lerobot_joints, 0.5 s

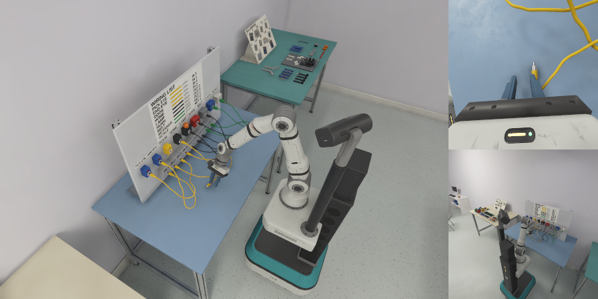R joints -12 15 125 46 37 -104, 476 187 37, 9 47 -88, 98 -19 0, 27. Torso joints 349. Base. Camera -20 948 1254, 34 -60 -72, -87 -49 0
{"j1.pos": -11.9, "j2.pos": 15.1, "j3.pos": 125.4, "j4.pos": 46.1, "j5.pos": 37.5, "j6.pos": -104.2, "grip.pos": 25, "t1.pos": 348.9, "forward.pos": 0.0, "left.pos": 0.0, "turn_left.pos": 0.0}

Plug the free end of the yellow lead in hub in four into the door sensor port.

{"j1.pos": -10.5, "j2.pos": 17.8, "j3.pos": 121.5, "j4.pos": 44.9, "j5.pos": 38.9, "j6.pos": -104.0, "grip.pos": 25, "t1.pos": 348.9, "forward.pos": -0.1, "left.pos": 0.0, "turn_left.pos": 0.0}
